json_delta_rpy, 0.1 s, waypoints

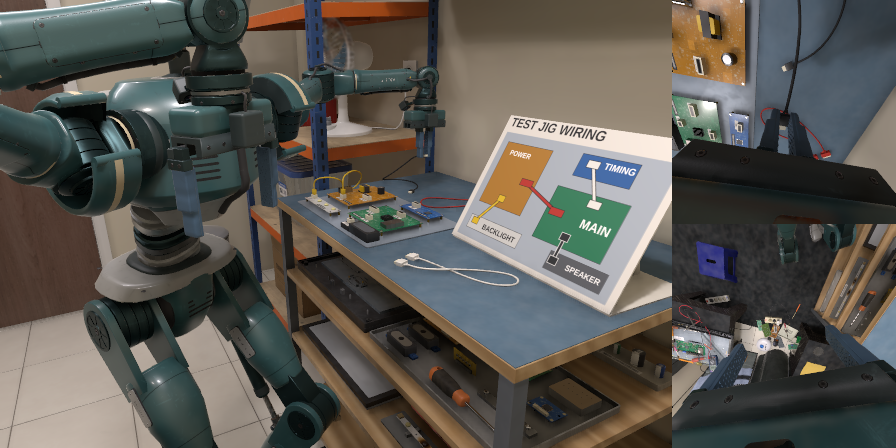R 357 -215 252, 0 0 -100, 0 100 0, 110. L 168 708 129, 3 -8 -100, 55 84 -5, 13. Base. Camera 770 -597 424, -54 77 -33, 82 56 -4

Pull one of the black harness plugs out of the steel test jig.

{"right": {"position": {"x": 0.1, "y": 0.0, "z": 0.1}}, "left": {"position": {"x": 29.2, "y": 48.1, "z": -55.3}, "rotation": {"roll": 3.1, "pitch": 1.8, "yaw": 30.4}, "grip": 0.00}, "base": {"forward": 0.0, "left": -0.3, "turn_left": 0.0}}
